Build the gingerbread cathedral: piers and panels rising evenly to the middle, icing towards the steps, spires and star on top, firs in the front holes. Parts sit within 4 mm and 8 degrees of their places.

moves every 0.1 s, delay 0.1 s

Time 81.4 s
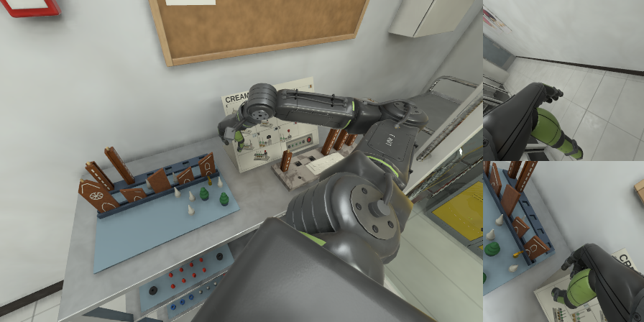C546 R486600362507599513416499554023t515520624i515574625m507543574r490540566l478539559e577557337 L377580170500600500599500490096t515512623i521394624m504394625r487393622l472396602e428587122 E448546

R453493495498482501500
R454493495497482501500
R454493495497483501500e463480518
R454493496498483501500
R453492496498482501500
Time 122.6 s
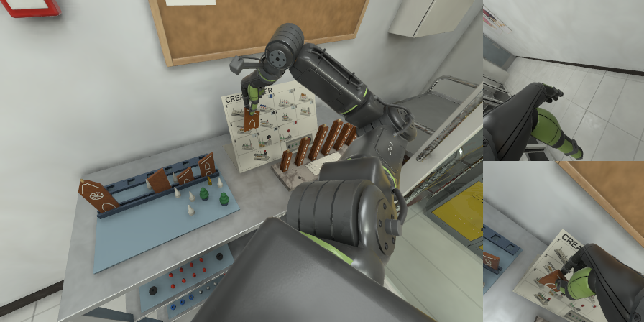C546 R510576379499600500455499589000t515538624i516556625m506545563r490542556l478542551e582568331 L377580170500600500599500490096t515512623i521394624m504394625r487393622l472396602e427587122 E448546

R548498521e507517488
R547498521
R548498521
R548498519
R549498518501500499500
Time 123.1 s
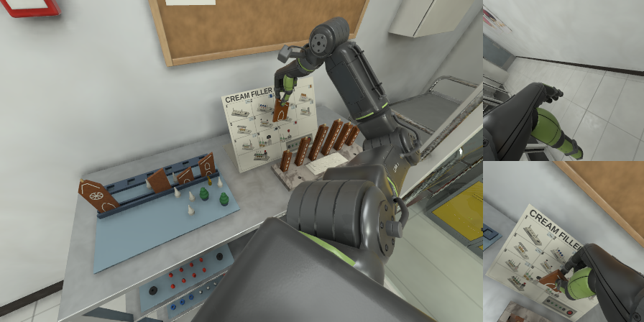C546 R537575391499600499455500589000t515538624i516556625m506545563r490542556l478542551e586574325 L377580170500600500599500490096t515512623i521394624m504394625r487393622l472396602e428587122 E448546

R549498516e501503498
R549498515e499503500
R550498513
R550498511
R550498508
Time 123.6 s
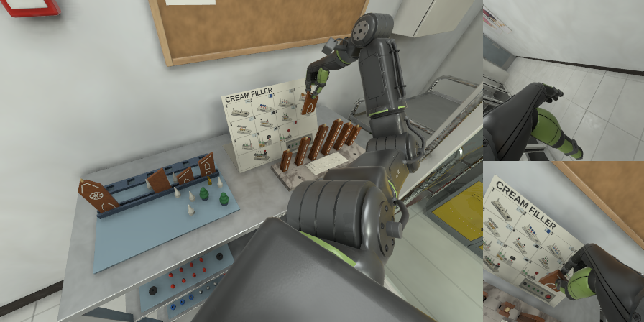C546 R564573399499600499455500589000t515538624i516556625m506545563r490542556l478542551e586574325 L377579170500600500599500490096t515512623i521394624m504394625r487393622l472396602e427587122 E448546

R551497507
R552498506
R552500504
R551503504
R550507504
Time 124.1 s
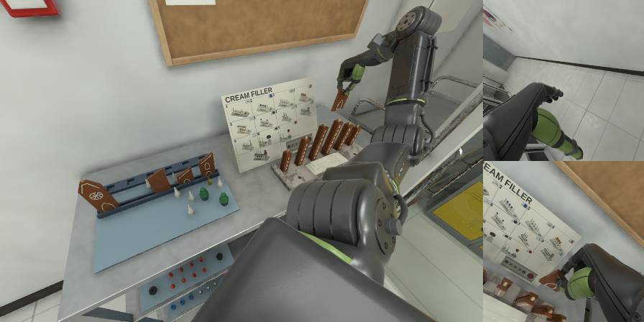C546 R593572402499600499455500589000t515538624i516556625m506545563r490542556l478542551e585566327 L377579170500600500599500490096t515512623i521394624m504394625r487393622l472396602e427587122 E448546

R542515503
R533522502500501498500
R520522502e498499502
R508518501
R502510501
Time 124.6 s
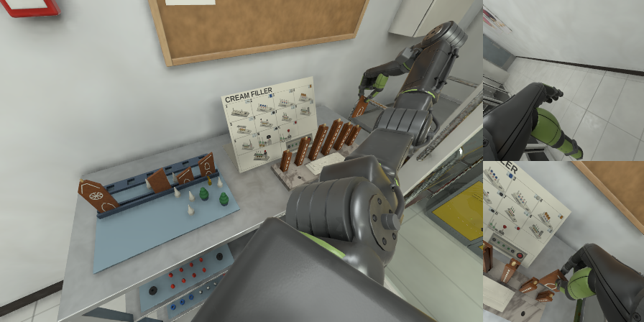C546 R611582404499600499455501590000t515538624i516556625m506545563r490542556l478542551e584563329 L377579170500600500599500490096t515512623i521394624m504394625r487393622l472396602e427587122 E448546

R500504500
hold
hold
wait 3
R498501499t502508498r500501499
hold
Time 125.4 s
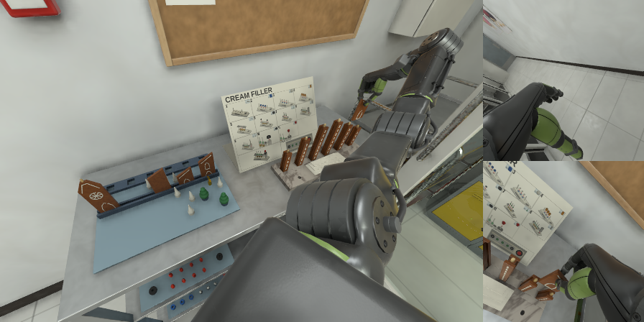C546 R611583404500600499456501590000t515538624i516556625m506545563r490542556l478542551e585564329 L377579170500600500599500490096t515512623i521394624m504394625r487393622l472396602e427587122 E448546

hold
hold
R500503500501499500500
R501505500502499499500
R501507499502500499500
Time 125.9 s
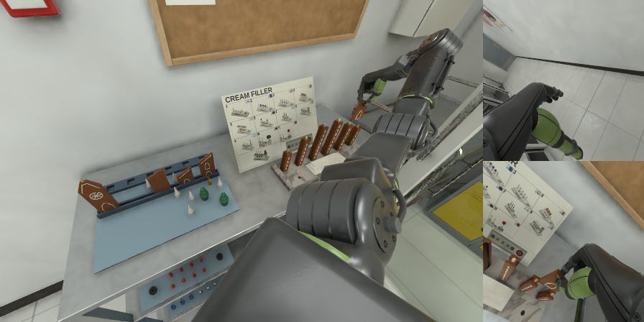C546 R611584403500600500455500589000t516538624i516556625m506545563r490543556l478542551e585565328 L377579170500600500599500490096t515512623i521394624m504394625r487393622l472396602e427587122 E448546

R500506499502500499500
hold
R499501500
hold
hold
R500502500500499500500
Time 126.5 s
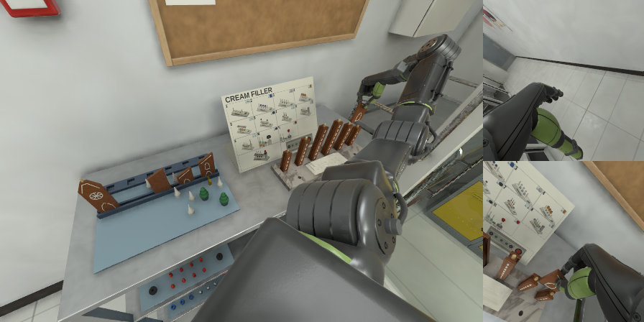C546 R611586403502600502455499589000t516538624i516556625m506545563r490543556l478542551e586568327 L377579170500600500599500490096t515512623i521394624m504394625r487393622l472396602e427587122 E448546

R501502500499499500500
R500504500
R499507500
R499508500
R499507499
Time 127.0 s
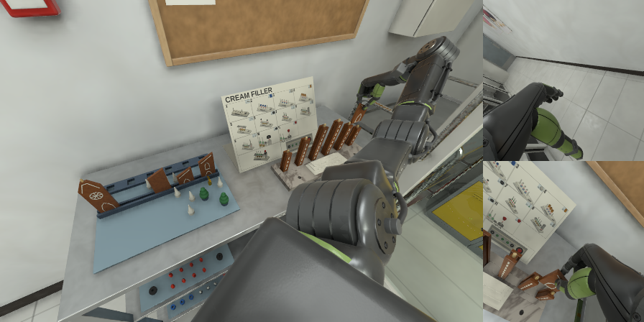C546 R612588403502600501454500589000t516538624i516556625m506545563r490543556l478542551e586568327 L377579170500600500599500490096t515512623i521394624m504394625r487393622l472396602e427587122 E448546

R499505499
hold
hold
hold
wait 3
R500505500
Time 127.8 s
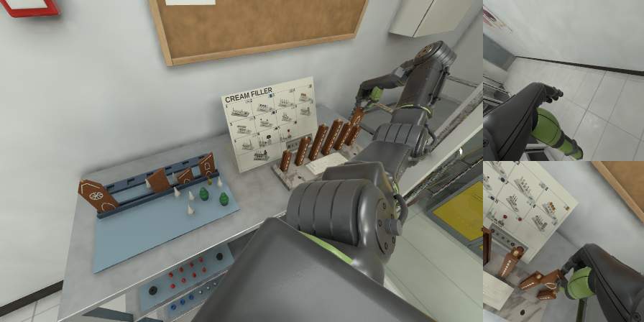C546 R611590403501600501454499589000t516538624i516556625m506545563r490543556l478542551e586569326 L377579170500600500599500490096t515512623i521394624m504394625r487393622l472396602e427587122 E448546

R500510500501500499500
R499512500
R499512500
R499509500
R499507500
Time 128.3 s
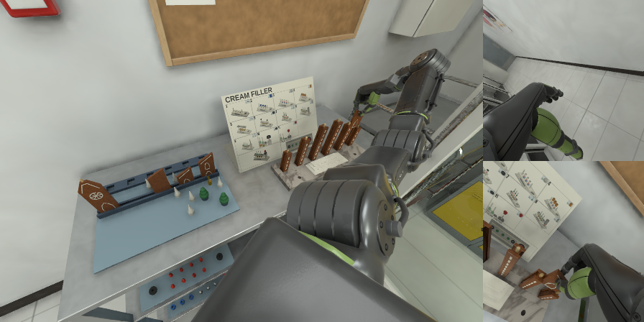C546 R611595403502600502454499589000t516538624i516556625m506545563r490543556l478542551e586572325 L377579170500600500599500490096t515512623i521394624m504394625r487393622l472396602e427587122 E448546

R500506500
R500506500
R499506500
R499506500
hold
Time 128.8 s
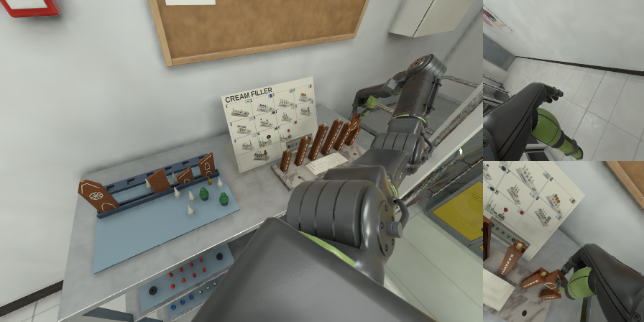C546 R612598403502600502454499589000t516538624i516556625m506545563r490543556l478542551e586574324 L377579170500600500599500490096t515512623i521394624m504394625r487393622l472396602e427587122 E448546

hold
hold
R499506499500501500500
R499512499
R499518499
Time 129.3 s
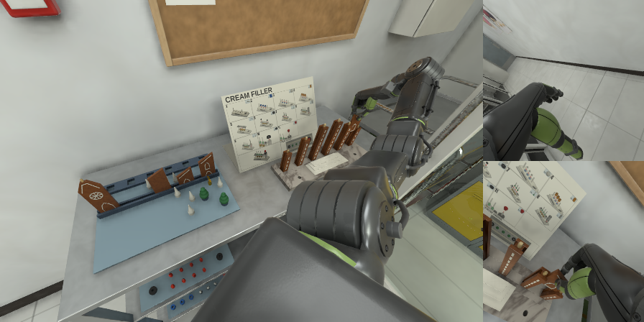C546 R611600403502600502455499589000t516538624i516556625m506545563r490543556l478542551e587576323 L377579170500600500599500490096t515512623i521394624m504394625r487393622l472396602e427587122 E448546

R499523500
R499527500
R500529500500501500500
R500525500
R499519499
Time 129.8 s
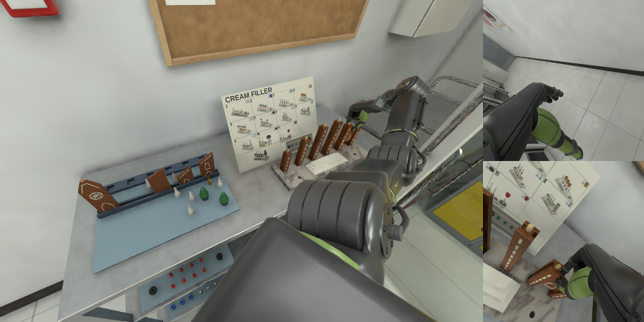C546 R611614403502600502456499590000t516538624i516556625m506545563r490543556l478542551e586582321 L377579170500600500599500490096t515512623i521394624m504394625r487393622l472396602e427587122 E448546

R499513500
R500509500
R500507500
R499506499
R499505500
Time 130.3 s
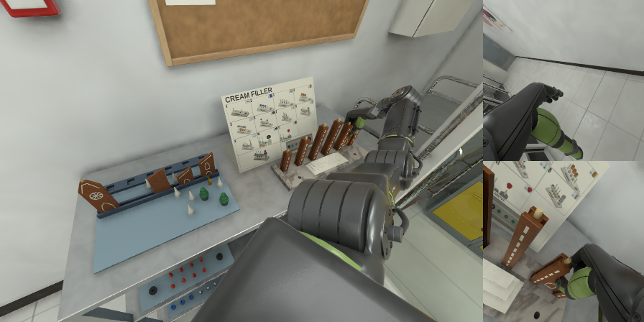C546 R611619403502600502455499590000t516538624i516556625m506545563r490543556l478542551e586584320 L377579170500600500599500490096t515512623i521394624m504394625r487393622l472396602e427587122 E448546

R499503500
R499502500
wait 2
Rt500504499i500496499
Rt500499500i500499500
Rt500498500i500502500
Rt501496500i500504500
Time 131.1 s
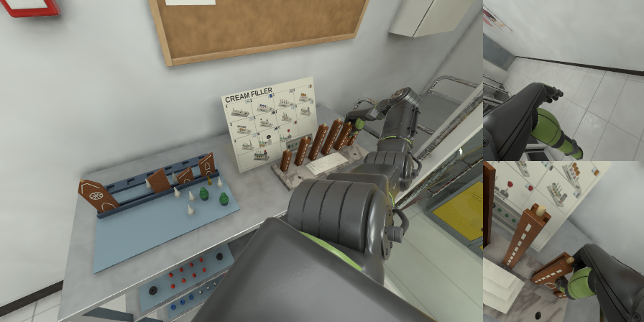C546 R611619403502600502455499590000t516536624i516557626m506545563r490543556l478542551e586584320 L377579170500600500599500490096t515512623i521394624m504394625r487393622l472396602e427587122 E448546

Rt500492500i499508500m500500502r500499502l500499501
Ri499507500m500499505r500497503l500499504
Rm500499504r500498506l500499503
Rm500499507r500499504l501499505
Rl500500503
